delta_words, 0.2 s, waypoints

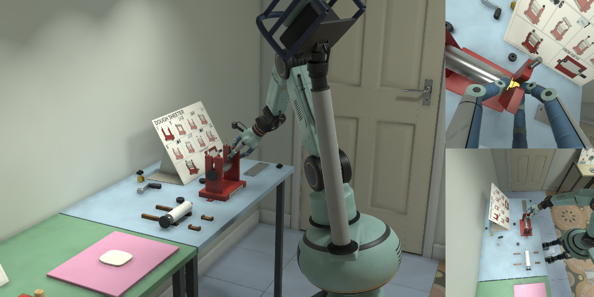R 41 701 2151, -62 73 29, 44 2 90, 12, tips 0 -27 148, 7 4 146, -7 4 146. Base. Camera 835, 0 30 95, 100 1 0

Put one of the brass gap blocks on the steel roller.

R down 1 near 1 cw 1 tipright 1 close 12t500499499i500498499m500498499 B500500500
